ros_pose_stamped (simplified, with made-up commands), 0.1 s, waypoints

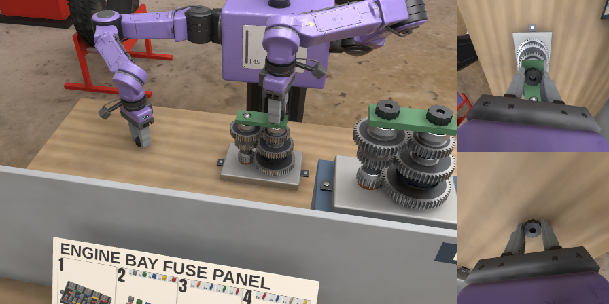R 427 -352 814, 0 0 -100, -59 -81 0, 35. L 478 43 993, 0 1 -100, 97 -23 0, 34. Base. Camera 1388 95 1662, -74 -14 -66, -18 98 -1
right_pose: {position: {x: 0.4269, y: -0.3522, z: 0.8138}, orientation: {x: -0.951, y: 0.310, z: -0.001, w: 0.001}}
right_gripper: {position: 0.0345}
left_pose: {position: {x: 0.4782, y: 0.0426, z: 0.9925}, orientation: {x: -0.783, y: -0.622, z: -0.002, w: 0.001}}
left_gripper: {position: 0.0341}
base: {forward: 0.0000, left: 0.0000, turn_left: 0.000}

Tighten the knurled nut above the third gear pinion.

right_pose: {position: {x: 0.4274, y: -0.3522, z: 0.8143}, orientation: {x: -0.951, y: 0.310, z: -0.003, w: -0.002}}
right_gripper: {position: 0.0004}
left_pose: {position: {x: 0.4782, y: 0.0426, z: 0.9934}, orientation: {x: -0.940, y: -0.341, z: 0.000, w: 0.003}}
left_gripper: {position: 0.0002}
